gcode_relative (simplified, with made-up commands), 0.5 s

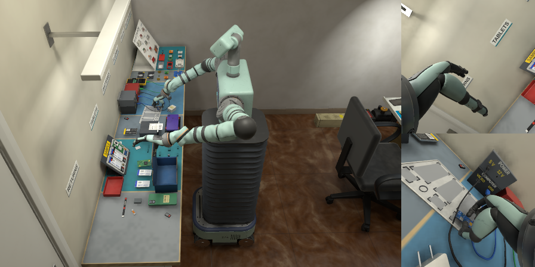R 460 -416 12, 0 6 -100, 100 -8 0, 7, tips 14 25 91, 15 51 92, 6 38 53. L 424 395 395, 56 6 -82, -82 17 -55, 81, tips 13 10 103, 18 -89 104, 3 -89 105. Base. Camera 186 1482 1450, -1 -75 -66, -100 1 0

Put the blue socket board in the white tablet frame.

T1 G91 G1 X-4.1 Y3.9 Z-6.3 A4.1 B-0.6 C-1.4 S0.0
